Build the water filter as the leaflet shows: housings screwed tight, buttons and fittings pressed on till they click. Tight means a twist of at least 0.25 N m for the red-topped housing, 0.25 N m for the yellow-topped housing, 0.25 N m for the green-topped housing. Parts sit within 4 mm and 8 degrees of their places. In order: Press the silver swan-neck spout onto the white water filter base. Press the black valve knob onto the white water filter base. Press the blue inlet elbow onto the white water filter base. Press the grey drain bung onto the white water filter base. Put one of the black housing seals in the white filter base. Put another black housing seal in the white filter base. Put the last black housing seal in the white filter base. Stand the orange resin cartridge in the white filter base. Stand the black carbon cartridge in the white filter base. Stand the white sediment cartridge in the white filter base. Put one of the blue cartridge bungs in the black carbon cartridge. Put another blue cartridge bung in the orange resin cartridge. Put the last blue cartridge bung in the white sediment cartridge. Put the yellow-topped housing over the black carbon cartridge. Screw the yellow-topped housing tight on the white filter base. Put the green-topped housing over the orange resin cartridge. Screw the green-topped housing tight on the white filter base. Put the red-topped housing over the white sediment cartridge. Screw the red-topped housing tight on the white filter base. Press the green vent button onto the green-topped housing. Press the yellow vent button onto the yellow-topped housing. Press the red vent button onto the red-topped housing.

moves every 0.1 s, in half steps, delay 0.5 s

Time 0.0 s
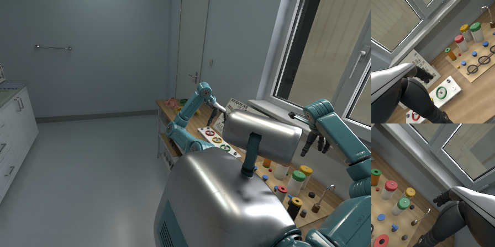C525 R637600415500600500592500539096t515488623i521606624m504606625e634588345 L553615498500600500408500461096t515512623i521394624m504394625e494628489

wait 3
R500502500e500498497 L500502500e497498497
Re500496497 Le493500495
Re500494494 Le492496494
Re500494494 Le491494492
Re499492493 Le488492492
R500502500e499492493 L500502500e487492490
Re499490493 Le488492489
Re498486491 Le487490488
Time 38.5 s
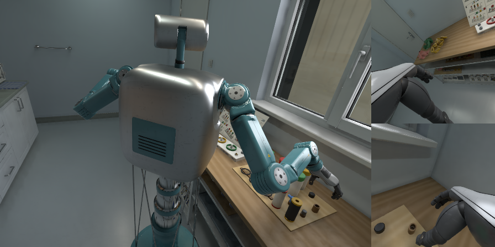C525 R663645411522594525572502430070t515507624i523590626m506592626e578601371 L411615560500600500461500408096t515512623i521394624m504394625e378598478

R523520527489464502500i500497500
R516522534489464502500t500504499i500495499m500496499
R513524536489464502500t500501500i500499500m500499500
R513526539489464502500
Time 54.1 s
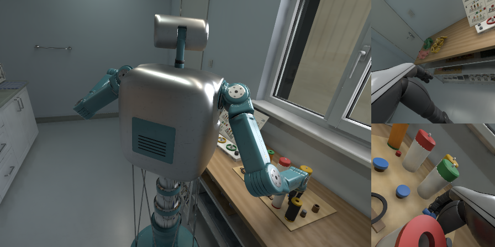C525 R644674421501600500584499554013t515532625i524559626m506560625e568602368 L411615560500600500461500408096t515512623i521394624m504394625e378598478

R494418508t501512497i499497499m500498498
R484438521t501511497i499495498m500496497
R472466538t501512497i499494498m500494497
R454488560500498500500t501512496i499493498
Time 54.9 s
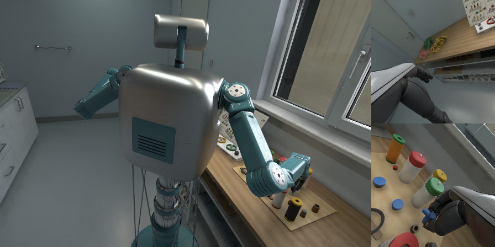C525 R640656425501600499584499554010t515534624i524559625m506558625e567598364 L411615560500600500461500408096t515512623i521394624m504394625e378598478

R431504588t502518494m499491496
R432502590501498502500
R435502590501496502500m500492496
R440502593
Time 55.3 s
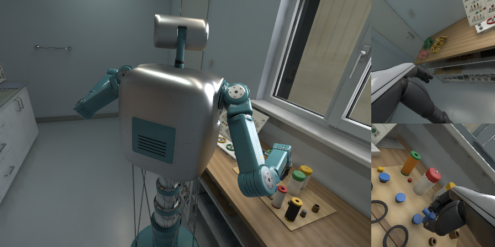C525 R626656443500600499583500555010t515534624i524559625m506558625e563607371 L411615560500600500461500408096t515512623i521394624m504394625e378598478

R444502595500496500500
R447502598
R453500601501496502500e513528583
R459500603e529520583
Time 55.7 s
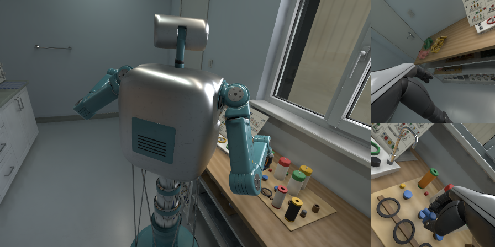C525 R612657462501600500582500557009t515534624i524559625m505557625e559618384 L411615560500600500461500408096t515512623i521394624m504394625e378598478

R465500604500498500500e536514585
R469498605500498500500e531508592
R473496607500496500500e534500595
R477498609e531494597
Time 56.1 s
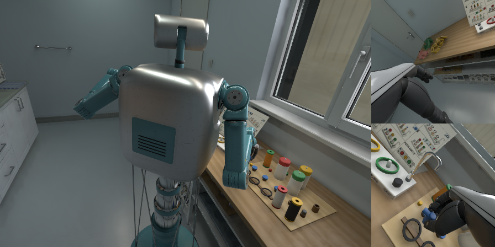C525 R600657483500600500581500559009t515534624i524559625m506557625e558625401 L411615560500600500461500408096t515512623i521394624m504394625e378598478

R483498609501496502500e529486599
R487496608e529478599
R489496610503496500500e535466599
R490496611e538456599
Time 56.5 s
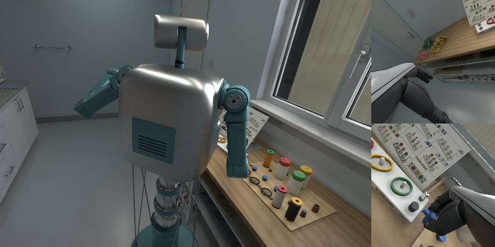C525 R594657506501600499580500560009t515534624i524559625m506557625e565627421 L411615560500600500461500408096t515512623i521394624m504394625e378598478

R492496610e532448599
R492498604500498500500t501517494i498490496e508448596
R491496597501496502500
R491496582
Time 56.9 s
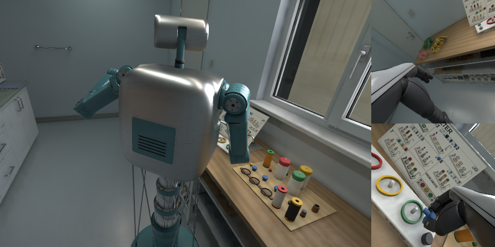C525 R591657530500600499579500562009t515534624i524559625m506557625e572622443 L411615560500600500461500408096t515512623i521394624m504394625e378598478

R492498562
R495500534
hold
Rt501514495i499492497m500493496
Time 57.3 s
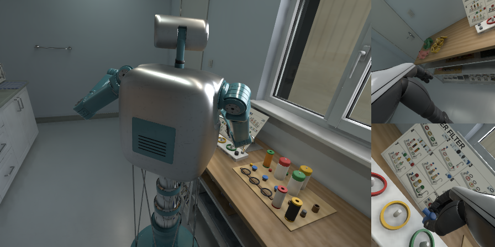C525 R589656552501600499578500563009t515534624i524559625m506557625e574611464 L411615560500600500461500408096t515512623i521394624m504394625e378598478

Rt500511497i499493498m500494498
B501501500
B505507500
R498500501499500498500t501512496 B512517500
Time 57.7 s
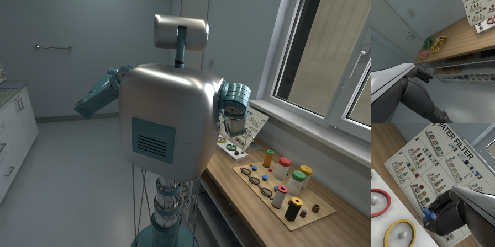C525 R588656561500600499577500563009t515534624i524559625m506557625e571606471 L411615560500600500461500408096t515512623i521394624m504394625e378598478

B520528501
R495502507 B527537501
B532544501
B535547501
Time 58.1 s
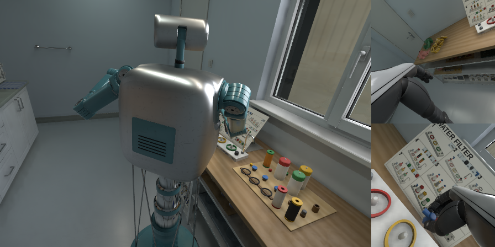C525 R588656561500600500577500564010t514533624i524558625m506557625e571607472 L411615561500600500461500408096t515512623i521394624m504394625e378598479

B534547502
R500500500 B531543501
B526536501
B519526501
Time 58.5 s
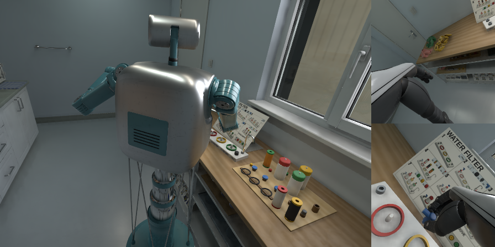C525 R577656578501600499577500564010t514533624i524558625m506557625e561606489 L401615577500600500461500408096t515512623i521394624m504394625e368598495

B511515500
hold
hold
hold
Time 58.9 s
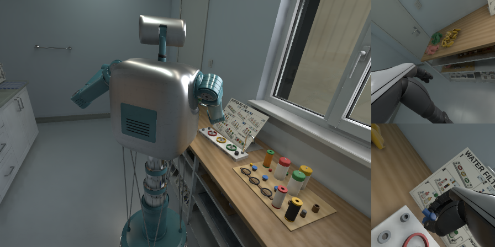C525 R564656599501600499577500564010t514533624i524558625m506557625e548606510 L388615598500600500462500408096t515512623i521394624m504394625e355598515

hold
Rt502512497m500494497
hold
hold
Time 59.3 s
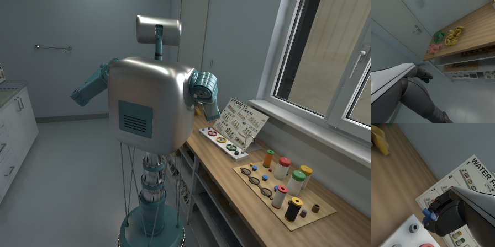C525 R562656603501600499577500564010t514533624i524558625m506557625e546606514 L385615601500600500462500408096t515512623i521394624m504394625e353598519

R494514500
R490530501500498500500
R493538501
R499534498
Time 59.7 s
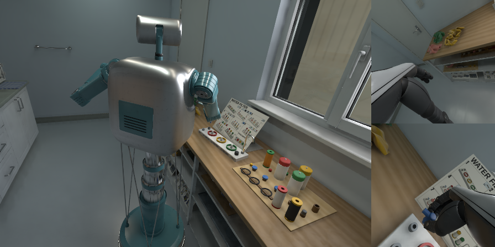C525 R562656603501600499577500564010t515533624i524558625m506557625e546606514 L385615601500600500462500408096t515512623i521394624m504394625e353598519

R500522500
R500508500
hold
hold
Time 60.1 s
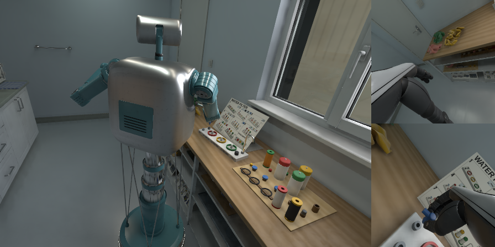C525 R561661603501600499576500565010t515533624i524558625m506557625e544607514 L385615601500600500462500408096t515512623i521394624m504394625e353598519

R500500500501502502500
R502504496505508503500
R503508495508516503500
R503510495507514502500
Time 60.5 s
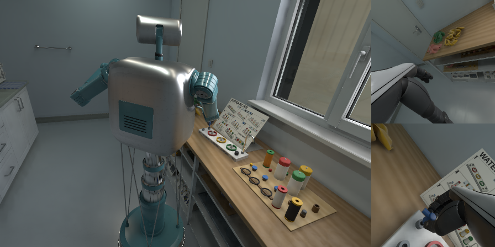C525 R561664603501600499576500565010t515533624i524558625m506557625e544607514 L385615601500600500462500408096t515512623i521394624m504394625e353598519

R500512497
R500512500
R500512500
R500510500
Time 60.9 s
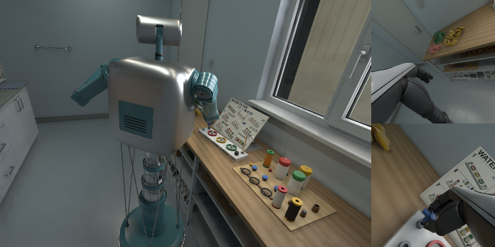C525 R561664602499600503580499560010t515533624i524558625m506557625e543608513 L385615601500600500462500408096t515512623i521394624m504394625e353598519

R500512500
R500512500
R500510500
R500512500
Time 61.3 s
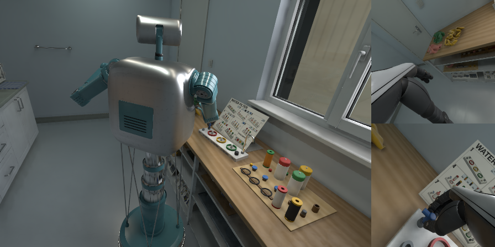C525 R561667602499600504582499558010t515533624i524558625m506557625e543608513 L385615601500600500462500408096t515512623i521394624m504394625e353598519

Rt503515495
Rt503517494i498492497m499493496
R500504500t503519494m499492496
R500500500
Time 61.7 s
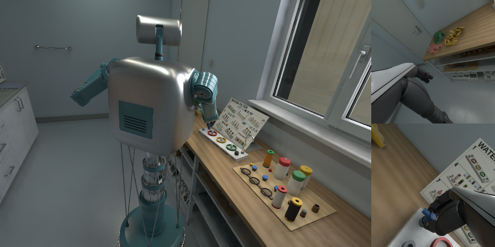C525 R561669602499600504581498558010t515533624i524558625m506557625e542608513 L385615601500600500462500408096t515512623i521394624m504394625e353598519

R502498499
Ri499491497
Rt503513495i499493497m500494497
R500500500t503512496m500495497
Rt502510497i499495498m500496498
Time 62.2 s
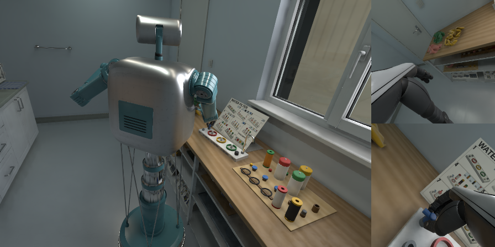C525 R561669602499600504581498558009t514533624i523558625m506557624e542608513 L385615601500600500462500408096t515512623i521394624m504394625e353598519

Rt501505499i499498499m500498499
Rt500500501i500500501m500500501
R500500500500502500500t500499500i500501500m500501500
R500498500t500499500i500502500m500502500
R502484496t500498499m500502499
R507466489t500496500i500505500m500505500
R517456467500502500500t500492500i500509500m500510500
R530456443500506500500t501494500i500508500
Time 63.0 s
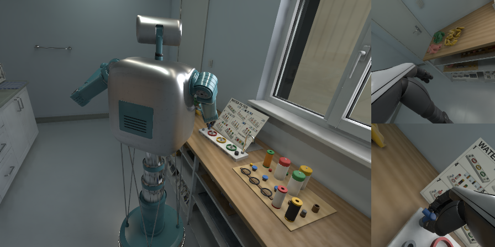C525 R561669602499600504582498558012t515532625i524560625m506558625e542608513 L385615601500600500462500408096t515512623i521394624m504394625e353598519

R540460421498508501500i500505500e554526430
R545462411498510501500i500501500m501502501e558522424
R548464406497510500500e550518423
R547466404497510500500e541514422
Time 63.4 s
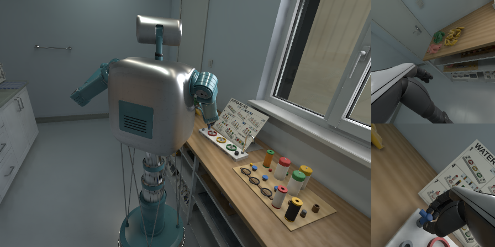C525 R562664601499600504582498557019t514529624i524564625m506562625e545611509 L385615601500600500462500408096t515512623i521394624m504394625e353598519

R550466405497510500500
R550466405498512501500
R550464405498512501500
R550464405497510500500
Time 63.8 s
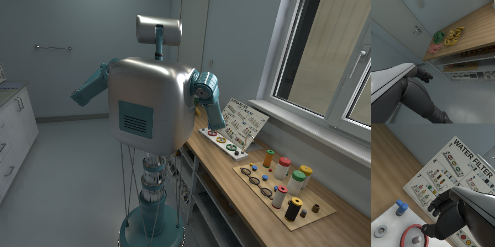C525 R571655584499600505586498552031t515524624i524570625m506570625e555616493 L386615601500600500462500408096t515512623i521394624m504394625e353598519

R550464405497510500500e537484423
R551466406498512501500e544472420
R550466405498512501500e540468418
R550466405497510500500e529468417
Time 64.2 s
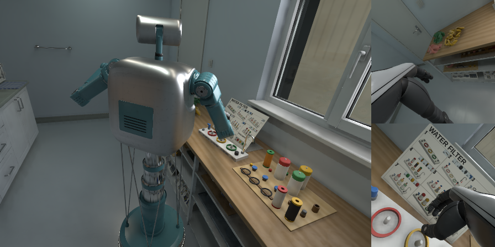C525 R581647563499600504589499545031t515524624i524570625m507570626e563617476 L386615601500600500462500408096t515512623i521394624m504394625e353598519

R550468405497510500500e521468416
R549472403497512500500
R549474403498512501500
R549476403500512500500
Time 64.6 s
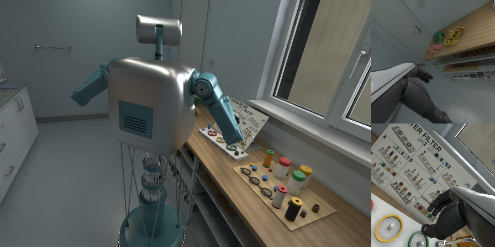C525 R592640543500600504592499538031t515524624i524570625m507570626e571612459 L385615601500600500462500408096t515512623i521394624m504394625e353598519

R547482402499510498500
R547488399497510500500
R547496399497512500500e452496438
R545506398497512500500e443506446
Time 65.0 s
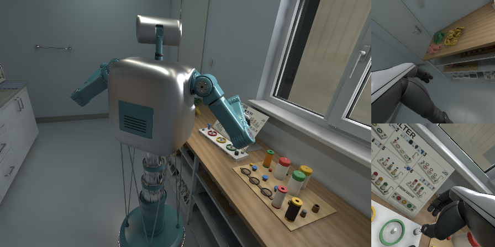C525 R602633522500600503595499531031t515524624i524570625m507570626e574605440 L385615601500600500462500408096t515512623i521394624m504394625e353598519

R542518398499512498500e441504450
R540526400499512498500
R540530400499512498500
R538530399497510500500
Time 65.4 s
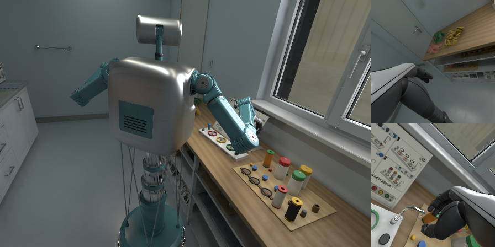C525 R612630501500600503597500524031t515524624i524570625m507570626e566602424 L385615601500600500462500408096t515512623i521394624m504394625e353598519

R538530399497510500500
R540530400500512500500
R540532400500512500500
R538532399499510498500e482486482
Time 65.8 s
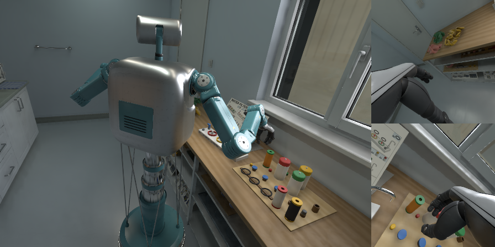C525 R621634479500600502599500515031t515524624i524570625m507570626e554602415 L385615601500600500462500408096t515512623i521394624m504394625e353598519

R539530401499510498500e489484484
R538532399499512498500
R539534401499512498500
R537534402498510501500
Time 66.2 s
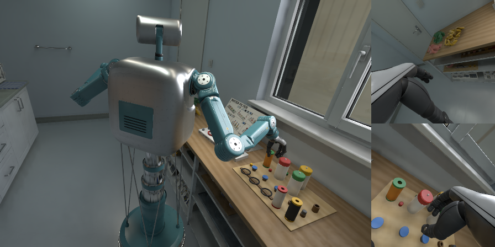C525 R629640457500600502600500507031t515524624i524570625m507570626e547600410 L385615601500600500462500408096t515512623i521394624m504394625e353598519

R537538402498510501500
R537542405499510498500
R534550413499510498500
R530558424499508498500
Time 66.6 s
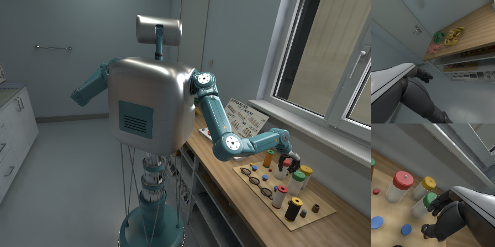C525 R638647435500600501600500499031t515524624i524570625m507570626e546598407 L385615601500600500462500408096t515512623i521394624m504394625e353598519

R523560446499506498500
R514554470
R504536489
R500514497
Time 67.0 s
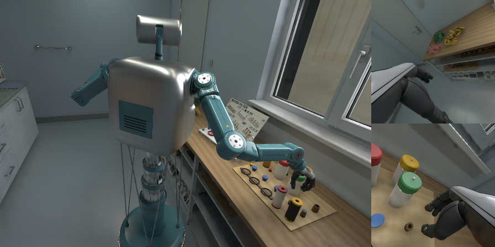C525 R645655415500600501600500492031t515524624i524570625m507570626e551596408 L385615601500600500462500408096t515512623i521394624m504394625e353598519

hold
R501500502
R501502502
R504514505
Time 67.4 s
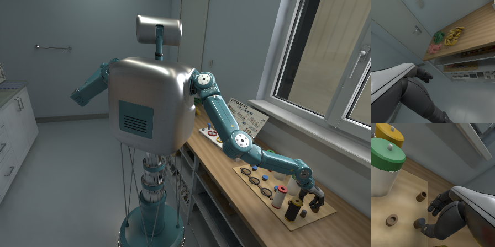C525 R649667404500600501599500488031t515524624i524570625m507570626e557598413 L386615601500600500462500408096t515512623i521394624m504394625e353598519

R508530506
R507534505
R501528502
R500516500
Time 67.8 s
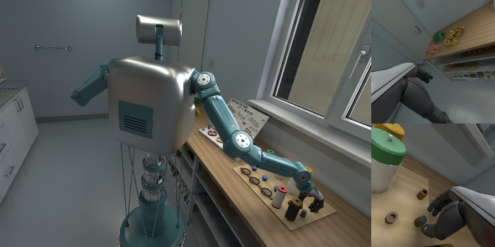C525 R649668404500600500599500488031t515524624i524570625m507570626e557598413 L385615601500600500462500408096t515512623i521394624m504394625e353598519

hold
hold
R500500500
hold
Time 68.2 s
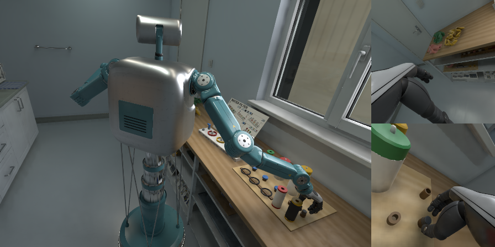C525 R650674405500600500599500488031t515524624i524570625m507570626e560600417 L386615601500600500462500408096t515512623i521394624m504394625e353598519

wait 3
R502502499
hold
R500500500
hold
Rt500505500i500496500m500495500
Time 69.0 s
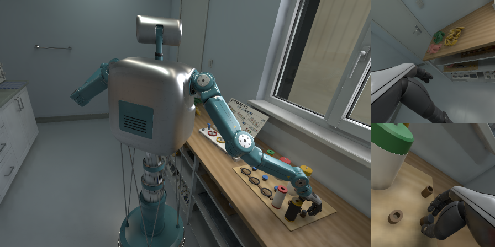C525 R650675405500600500599500488031t515524624i524570625m507570626e561600417 L385615601500600500462500408096t515512623i521394624m504394625e353598519

Rm500494500
Rt500505500i500495500m500494499
Rt500504500i500495500m500494499
Rt500504500i500495500m500494500
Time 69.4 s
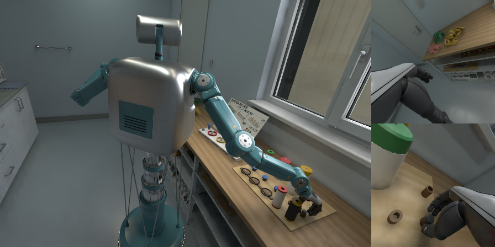C525 R651675405500600500599500488031t515524624i524570625m507570626e561600417 L386615601500600500462500408096t515512623i521394624m504394625e353598519

Rt500504500i500495500
Rt500499500i500495500m500501500
Ri500495500m500501499
Rt500503499i499499500m500497499
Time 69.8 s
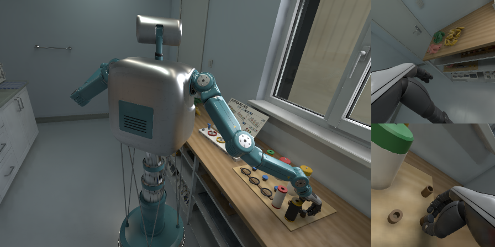C525 R651675405500600500599500488020t515529624i524565625m507563625e561600417 L386615601500600500462500408096t515512623i521394624m504394625e353598519

Rt501512497i499497498m499493498
R500492500t501514496
R498470501i499496498
R497450508498498501500t501514496i499494498m500493497
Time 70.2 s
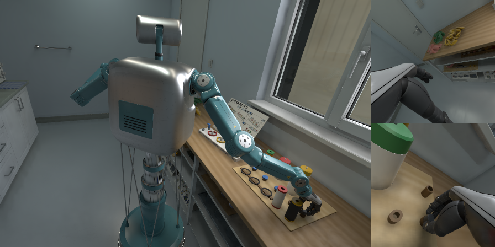C525 R651675405500600500599500488015t515530625i524560626m507561626e561600417 L385615601500600500462500408096t515512623i521394624m504394625e353598519

R488442523500494500500t501515496m500492497
R477444541500490500500t501516495i499493498m500491496
R465448564500484500500t501518494i498492497m499490495
R457456582500478500500t501519493i498491497m499489495
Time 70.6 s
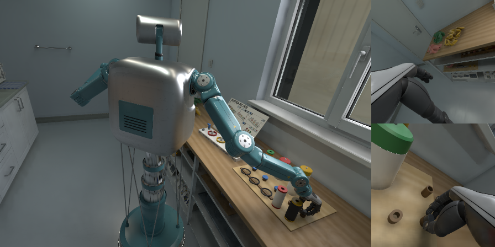C525 R651674405500600500599500488012t516532624i524559625m506559625e560599416 L386615601500600500462500408096t515512623i521394624m504394625e353598519

R452464591501476502500t501520493
R449472594501476502500i498491497
R449476597501474502500
R449480597501474502500
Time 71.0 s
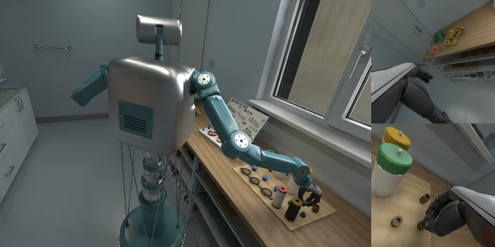C525 R647662411500600499600500494012t516533624i524559625m506559625e551597409 L385615601500600500462500408096t515512623i521394624m504394625e353598519

R449482597501474502500
R447486598501474502500
R449486597501474502500e500502500
R449486597501474502500e507500502
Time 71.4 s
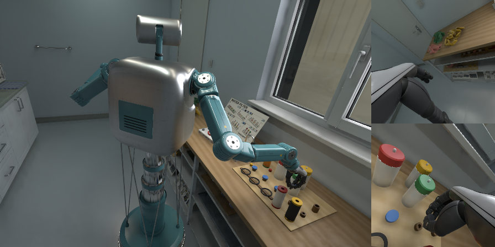C525 R637654431501600499599500511011t516533624i524559625m506559625e543597406 L385615601500600500462500408096t515512623i521394624m504394625e353598519

R449484597501474502500
R450484598501474502500
R450484595501474502500
R450484595501474502500t500519493m500489495
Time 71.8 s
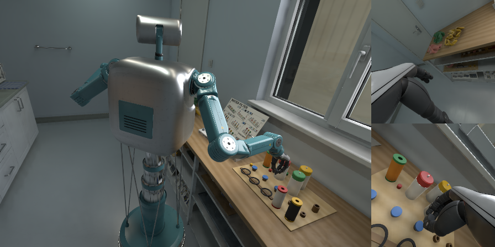C525 R626651452501600499595500530011t516533624i523559625m506559625e541599406 L385615601500600500462500408096t515512623i521394624m504394625e353598519

R449484597501474502500
R449486597501474502500
R449488597500474500500
R449494597500474500500
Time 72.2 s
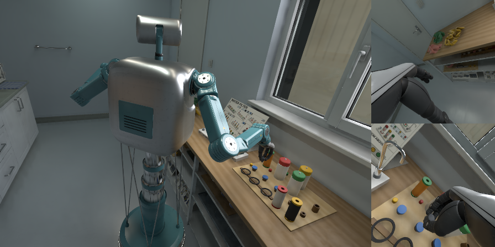C525 R615647472500600499588500547011t516533624i523559625m506559625e544600408 L385615601500600500462500408096t515512623i521394624m504394625e353598519

R449504597501474502500
R449512597501474502500
R449516594501474502500
R447516595501474502500
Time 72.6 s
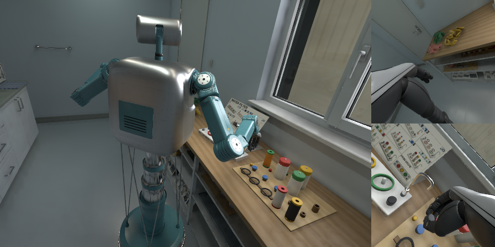C525 R604644493500600499577501563011t516533624i523559625m506559625e552603415 L385615601500600500462500408096t515512623i521394624m504394625e353598519

R447518595501474502500
R449518597501474502500
R449518597501474502500
R450518595501474502500
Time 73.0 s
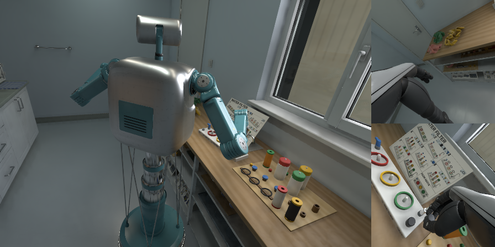C525 R593646514500600499564501577011t516533624i523559625m506559625e560608427 L386615601500600500462500408096t515512623i521394624m504394625e353598519

R449518594503474500500
R447518595503474500500
R447518595500476500500
R449520597500476500500
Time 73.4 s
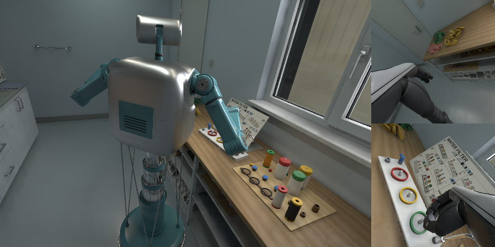C525 R582649534499600499548501588011t516533624i523559625m506559625e565614444 L386615601500600500462500408096t515512623i521394624m504394625e353598519

R449520597501474502500
R449520594501474502500
R449522594501476502500
R450524593503476500500
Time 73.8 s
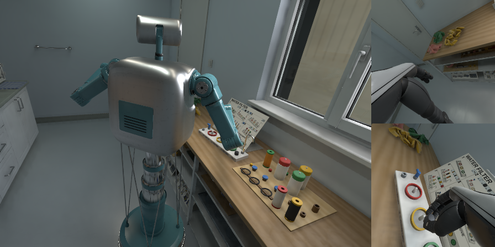C525 R571653555500600499530501595011t516533624i523559625m506559625e563618463 L385615601500600500462500408096t515512623i521394624m504394625e353598519

R454526587503478500500
R460528574501482502500t499519493m499488494
R472530550501486502500
R484526527501492502500
